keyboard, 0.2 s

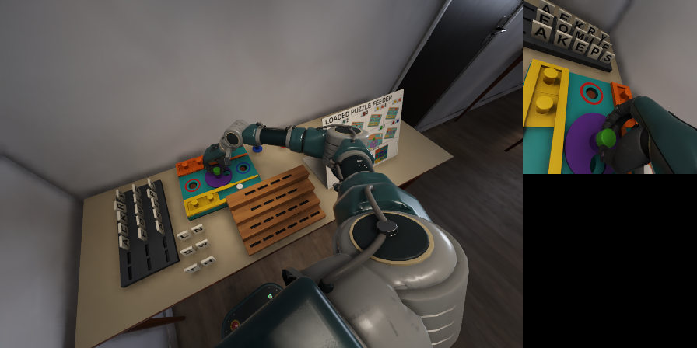R -180 615 457, 1 100 0, -99 1 13, 22, tips 15 30 123, 24 67 125, 7 67 125, -10 40 64, -21 39 57. Base. Head -35 54. Camera 694, 0 82 58, 100 0 0

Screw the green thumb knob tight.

> e17 x15 thumb 0 1 0 index 0 -1 0 middle -1 -2 0 ring 0 0 -3 little 0 1 -1
